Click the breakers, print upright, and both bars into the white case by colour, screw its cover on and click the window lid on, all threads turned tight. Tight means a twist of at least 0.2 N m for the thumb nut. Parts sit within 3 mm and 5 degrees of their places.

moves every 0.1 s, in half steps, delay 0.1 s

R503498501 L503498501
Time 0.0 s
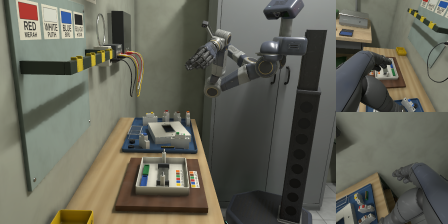C515 R543543683457555428419511557096t515488623i521606624m504606625r487607622l472604602e615540638 L526527557423562485489510599096t515512623i521394624m504394625r487393622l472396602e565566630

R503492501 L503492501
R503478501e498482501 L504478500e500482500
R504464500e498464501 L504462500e502466499
R504454500e498456501 L504452500e502458499
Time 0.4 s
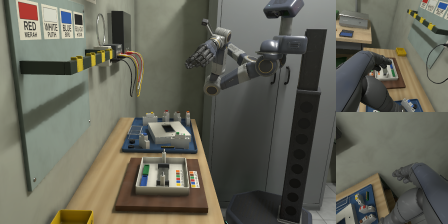C515 R543540682457555428419512557096t515488623i521606624m504606625r487607622l472604602e615538639 L526524557423562485489510599096t515512623i521394624m504394625r487393622l472396602e564564629

R504454500e498456501 L504452500e500456500
R503458501e498458501 L503458501e503462501
R503472501e498470501 L503474503e505476502
L503490503
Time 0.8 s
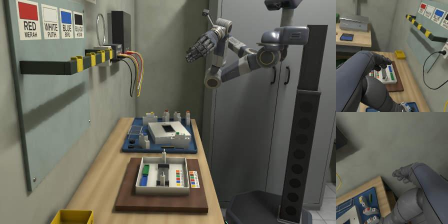C515 R543530682457555428419511557096t515488623i521606624m504606625r487607622l472604602e615528638 L526515556423562485489510599096t515512623i521394624m504394625r487393622l472396602e564554629

hold
hold
hold
hold
B500502501
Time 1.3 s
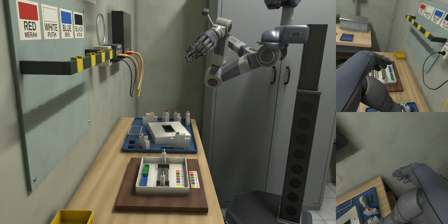C515 R543530682457555428419512557096t515488623i521606624m504606625r487607622l472604602e615527638 L526514557423562485489510599096t515512623i521394624m504394625r487393622l472396602e565553630

B501507503
L502498499 B502513506
B502519508
B502525511
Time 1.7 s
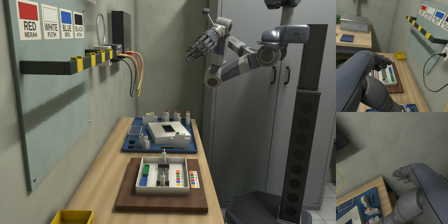C515 R542530680458555428418512556096t515488623i521606624m504606625r487607622l472604602e613527635 L526514554423562484488511599096t515512623i521394624m504394625r487393622l472396602e563553626

B503531513
B504537516
B504542518
B505546520
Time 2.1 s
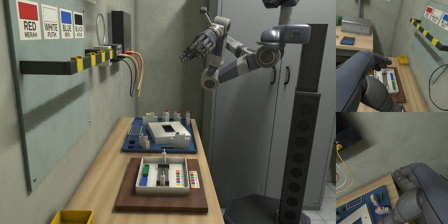C515 R533530663461555426416512553096t515488623i521606624m504606625r487607622l472604602e607527622 L522514536424562481484511598096t515512623i521394624m504394625r487393622l472396602e557553611

B505549521
B505553523
B505556525
B505559526
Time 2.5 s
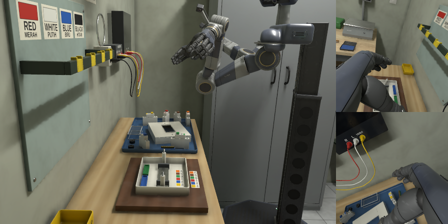C515 R520530635466555424413512547096t515488623i521606624m504606625r487607622l472604602e596527599 L517514508425562476478510597096t515512623i521394624m504394625r487393622l472396602e547553584

B505561527
B506563527
R503498501 B506564528
B506564528
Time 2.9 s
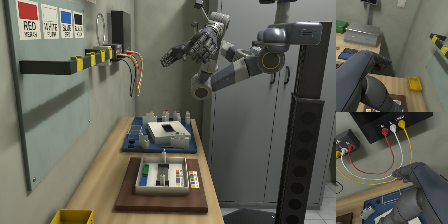C515 R507530599472555421409512540096t515488623i521606624m504606625r487607622l472604602e586527570 L515514472427562470470510595096t515512623i521394624m504394625r487393622l472396602e539553551

B506564527
B506563527
B506561527
B505559526
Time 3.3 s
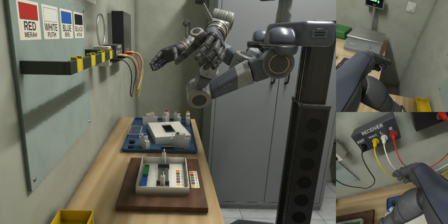C515 R497530560479555419406512532096t515488623i521606624m504606625r487607622l472604602e578527538 L515514435430562464462510592096t515512623i521394624m504394625r487393622l472396602e532553515

B505556524
B505553523
B505549522
B504545520
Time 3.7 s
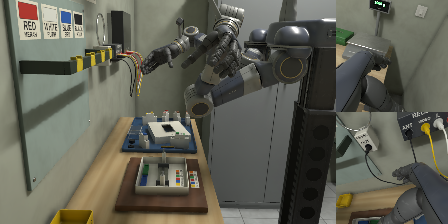C515 R490530525485555418404511525096t515488623i521606624m504606625r487607622l472604602e573527510 L519514401433562459455510589096t515512623i521394624m504394625r487393622l472396602e529553484

B504541517
B504536515
B503530513
B502524511
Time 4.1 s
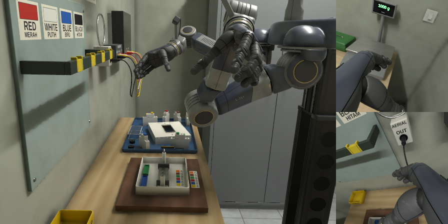C515 R487530500490555417403511519096t515488623i521606624m504606625r487607622l472604602e570527489 L523514377436562455450510586096t515512623i521394624m504394625r487393622l472396602e528553460

B502519508
B502513506
B501506503
hold
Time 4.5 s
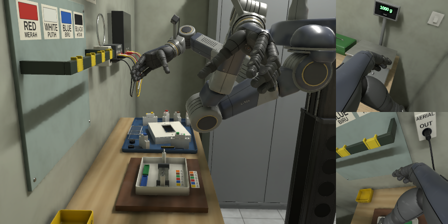C515 R487530487492555417402511517096t515488623i521606624m504606625r487607622l472604602e570527479 L525514366437562453448510585096t515512623i521394624m504394625r487393622l472396602e528553449

hold
hold
hold
hold
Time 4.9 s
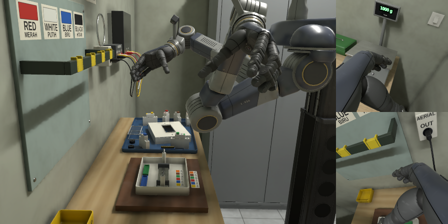C515 R486530488492555417402512517096t515488623i521606624m504606625r487607622l472604602e570527478 L525514367437562453448511584096t515512623i521394624m504394625r487393622l472396602e528553449

hold
hold
hold
hold
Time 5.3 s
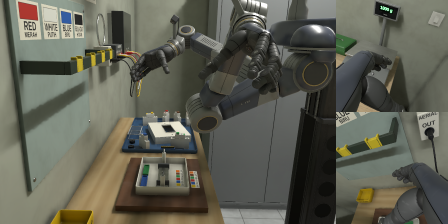C515 R486530487492555417402512516096t515488623i521606624m504606625r487607622l472604602e570527478 L525514366437562453447510584096t515512623i521394624m504394625r487393622l472396602e528553449

Ri499500500m500493500r500499500
Ri497500500m500467494r500480501l501492504
Ri495500500m501445473r501448487l503463506
Ri495500500m502449457r502437457l507439486
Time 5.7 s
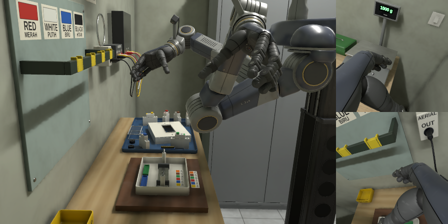C515 R486530487492555417402512517096t515488623i520606624m504595625r487602622l472603603e570527478 L525514366437562453447510584096t515512623i521394624m504394625r487393622l472396602e528553449

Rm502472461r502458447l506447460
Rm501491478r502486461l505473456
Rm500497491r501499487l501496474
Rm500500494r500500498l500500491
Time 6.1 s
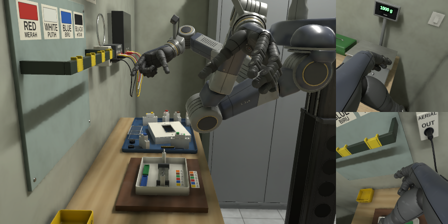C515 R486530487492555417402512517072t515488623i515605624m506544580r490540571l479538572e570527478 L525514366437562453447510584096t515512623i521394624m504394625r487393622l472396602e528553449

Rr500500498
Rr500501497l500500498
Rr500500498l500500498
Rr500500498
Rl500500498
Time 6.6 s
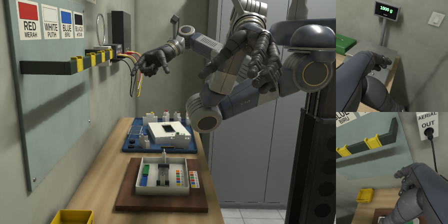C515 R486530487492555417402512517072t515488623i515605624m506544574r490540566l479539561e570527478 L525514366437562453447510584096t515512623i521394624m504394625r487393622l472396602e528553449

hold
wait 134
R505506531510498509500t500502500i500496501
R507514560524498520500t500510502i500485502
R507520582538496527500t500513501i500483501
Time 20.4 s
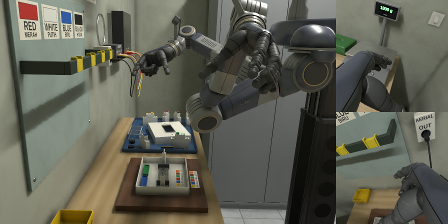C515 R487531491490559420402506516069t515489623i515603624m506544574r490540566l478539560e569528479 L525514366437562453447510584096t515512623i521394624m504394625r487393622l472396602e528553449

R509522592547494532500t500515501i500487501e466548523
R511522591550492535500t500511500i500496500e470552526
R512522584552490534500t500503500i500495500e473558529
R513522580552490534500t500512500i501484499m500500498r500500498l501501498e478562534
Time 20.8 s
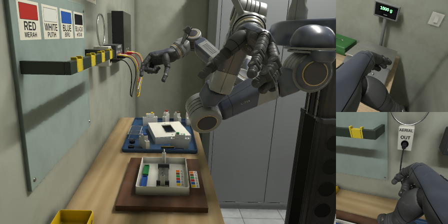C515 R488537512476580445403477508045t515506625i515587626m506544574r490540566l478539560e562539484 L525514366437562453448510584096t515512623i521394624m504394625r487393622l472396602e528553449

R513522580552488534500t500505500i500497500m500499500r500501500l500500499e479562537
R515522581553486532500t500501500i500504500m500500501r500500501e477560543
R518524582554484529500l500500501e475558548
R520526587554482524500e470554557
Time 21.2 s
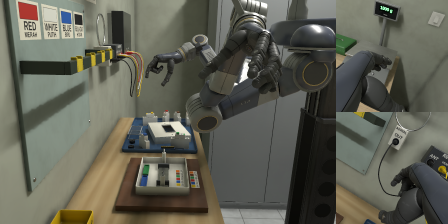C515 R490542530459588476412455484039t515510625i515584626m506544574r490540566l478539559e557552492 L525514366437562453447510584096t515512623i521394624m504394625r487393622l472396602e528553449

R522526586550480520500e464546563
R519520568536482513500e467526554
R514514548521486504500
R511510536514488498500
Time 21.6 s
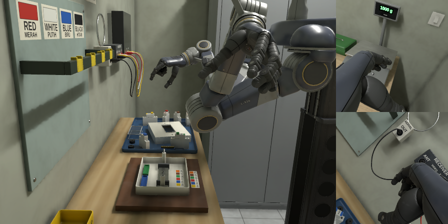C515 R494547547449586499422453458042t515508625i515586625m506544575r490540566l479539560e551562504 L525514366437562453448510584096t515512623i521394624m504394625r487393622l472396602e528553449

R511510535513490499500
R509506540513490501500e477518552
R509504542513490501500e497574613
R513510540513488499500e524606662
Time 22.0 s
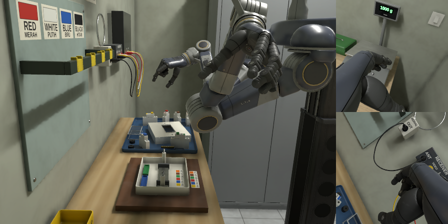C515 R495549556449586504426458447042t515508625i515586625m506544575r490540566l479539560e545564514 L525514366437562453448510584096t515512623i521394624m504394625r487393622l472396602e529553449

R517518539511486495500e537584652
R518516536511486495500e535548620
R518512536512486497500e531528598
R516512537514486498500e528518584
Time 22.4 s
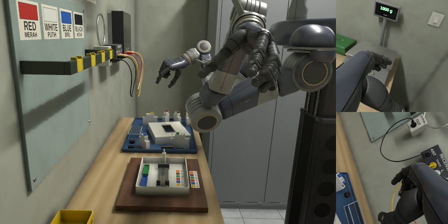C515 R499552565451587508431467436042t515508625i515586625m506544575r490540566l479539560e551581546 L525514367437562453448510584096t515512623i521394624m504394625r487393622l472396602e528553449

R517512545516486497500e533512586
R524514555517484495500e540506598
R529516562519480494500e547500599
R532518563520478491500e552494595
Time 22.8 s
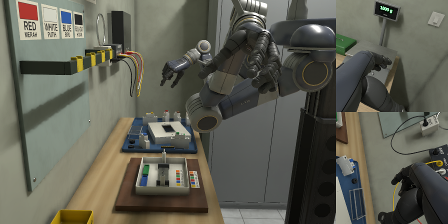C515 R503555575453587513439479424042t515508625i515586625m506544575r490540566l479539560e558584566 L525514366437562453448510584096t515512623i521394624m504394625r487393622l472396602e528553449

R532516564514478487500e557482602
R535516566509476481500e561470606
R537518569508476477500e565456605
R544522581504470470500e578436610
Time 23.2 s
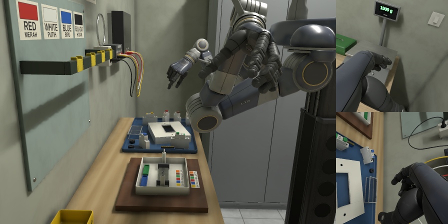C515 R510560590461591514452493412042t515508625i515586625m506544575r490540566l479539560e571580588 L525514366437562453448510584096t515512623i521394624m504394625r487393622l472396602e528553449

R554526594500464465500e585412611
R556532600497464464500e581400596
R555540596494466466500e566396576
R547556582492470471500e542412552
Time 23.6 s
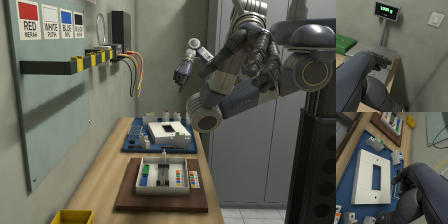C515 R522567610483598506477502403042t515508625i515586625m506544575r490540566l479539560e589562611 L525514367437562453448510584096t515512623i521394624m504394625r487393622l472396602e528553449

R537570565494472476500e520434531
R525578542497476484500e506454519
R516578526499482487500e498466512
R509564511499490494500e499478507 L503500497
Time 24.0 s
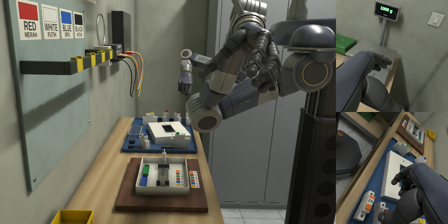C515 R530583623498600500496500400042t515508625i515586625m506544575r490540566l479539560e595547619 L525514367437562453448511584096t515512623i521394624m504394625r487393622l472396602e528553449

R505546502e502488504
R504524498e503496501
hold
hold
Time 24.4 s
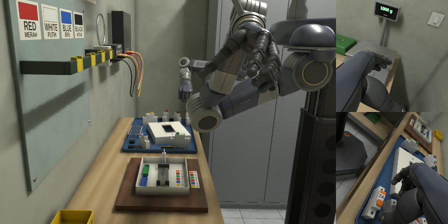C515 R531592624500600500499500400042t515508625i515586625m506544575r490540566l479539560e595543620 L525514367437562453447510584096t515512623i521394624m504394625r487393622l472396602e529553449

hold
hold
hold
R503496497
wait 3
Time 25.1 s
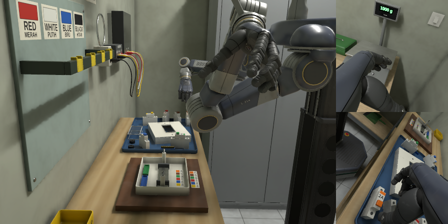C515 R531591624500600500499500400042t515508625i515586625m506544575r490540566l479539560e596544620 L525514367437562453447511584096t515512623i521394624m504394625r487393622l472396602e529553449

R504518498t500504500i500495500
R504538498
R504542498t500504500i500495500
R504538498t500503500i500495500
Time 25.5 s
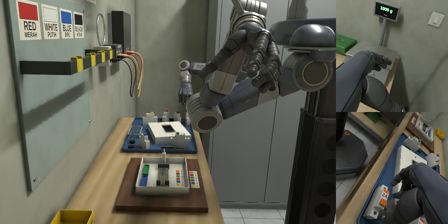C515 R531597624500600500499500400037t515511625i515581625m506544575r490540566l479539560e596546620 L525514367437562453447510584096t515512623i521394624m504394625r487393622l472396602e529553449

R501526497t500503500i500495500
R501514497t500503500i500495500
R502506499t500504500i500495500
Rt500504500i500495500
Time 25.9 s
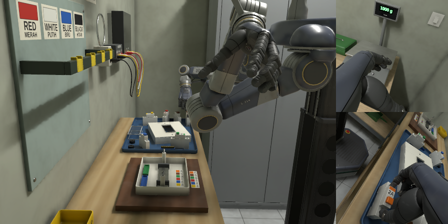C515 R531602624500600500499500400031t515515625i515576626m506544575r490540566l479539560e595549618 L525514367437562453447511584096t515512623i521394624m504394625r487393622l472396602e529553449

Rt500504500i499500500
Rt500505500
Rt500503499i500496499
Rt500509498i501488498m500500497r500500498l500500498
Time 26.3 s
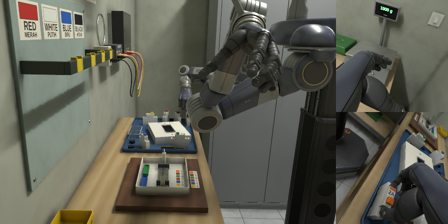C515 R531603624500600500499500400026t515518625i515576626m506544575r490540566l479539560e595549618 L525514367437562453447511584096t515512623i521394624m504394625r487393622l472396602e529553449

R503496497t501515497i502482496r500500497l501500497
R503490497t501517496i502482496m500500497
R502470499t501518496m500500497r500500497l501501497
R502448499m500500497r500500497e500474511
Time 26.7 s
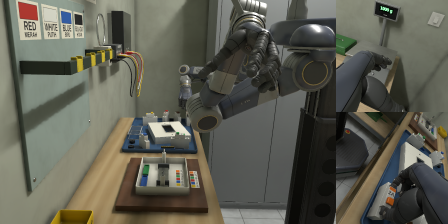C515 R531601624500600500499500400024t515519624i515572625m506544571r490540564l479539557e595549618 L525514367437562453447511584096t515512623i521394624m504394625r487393622l472396602e529553449

R502424495m500500497r500500497l500500498e505456515
R499412487m500500497r500500497l500500498e504454514
R486422463504506505500e512470508
R473444433509514511500m500500497r500501497l500501498
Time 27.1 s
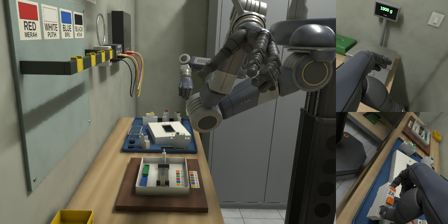C515 R530585622500600501498501400024t515519624i515573625m506544567r490540560l479540554e596541621 L525514367437562453447511584096t515512623i521394624m504394625r487393622l472396602e528553449

R467468414512520519500
R465488404512524523500m500500497l500501498
R466496406507524527500r499501498e531536486
R467496410504524529500e528536484
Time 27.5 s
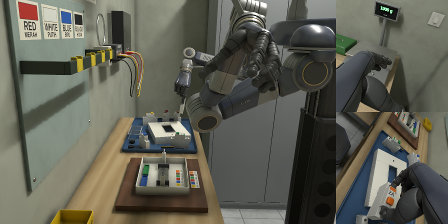C515 R522579604486598511482508402024t515519624i515573625m506544564r490541558l478541552e602544620 L525514367437562453447511584096t515512623i521394624m504394625r487393622l472396602e528553448

R468496416500524530500m500501499r500501499l500501499e522542480
R469498420496524530500e520548476
R472498421491524530500r500502499e519552472
R472498421489522529500
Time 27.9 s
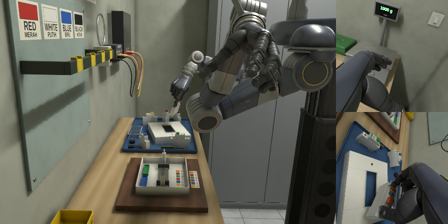C515 R513579585467593515463502407025t515519624i515573625m506545563r490542556l478542551e608552616 L525514367437562453447510584096t515512623i521394624m504394625r487393622l472396602e529553449

R474498420484522524500
R474496420479522522500
R476496419476524515500
R477496416474524509500
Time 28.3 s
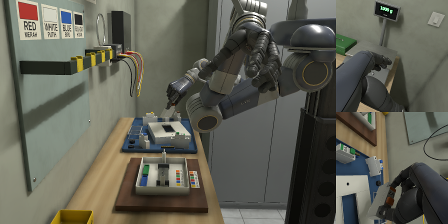C515 R506578568453588510448482416025t515519624i515573625m506545563r490543556l478542551e609565608 L525514366437562453447510584096t515512623i521394624m504394625r487393622l472396602e528553449

R480496413472524506500
R482494412471524504500
R484494413470524502500
R486496412471524499500
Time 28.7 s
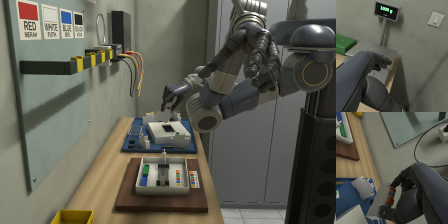C515 R501577548451587500435463433025t515519624i515573625m506545563r490543556l478542551e603577599 L525514366437562453447510584096t515512623i521394624m504394625r487393622l472396602e528553449

R488496412472524497500
R490494413473524494500
R495496417479524487500e443522453
R497498423483522481500e414492498
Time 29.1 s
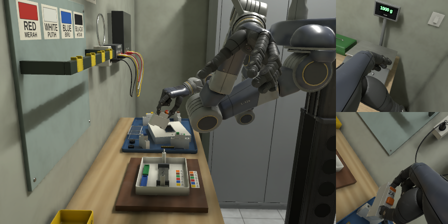C515 R498577528454588490423455455025t515519624i515572625m506545563r490543556l478542551e595589581 L525514366437562453447510584096t515512623i521394624m504394625r487393622l472396602e528553449

R497496427487520480500e388474518
R499494426489520479500e371462510
R499494422491522475500e360448489
R500494415495522474500e358440459
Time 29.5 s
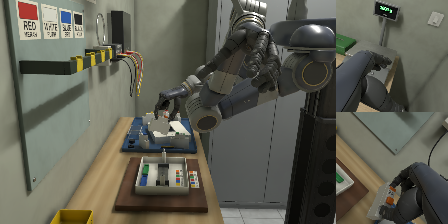C515 R498577511468594488410466472025t515519624i515573625m506545563r490543556l478542551e572584582 L525514367437562453447510584096t515512623i521394624m504394625r487393622l472396602e528553449

R503492407499522472500e370442426
R504492403503524472500e388446398
R504494398506524473500e409446380
R505496391509522474500e431444371
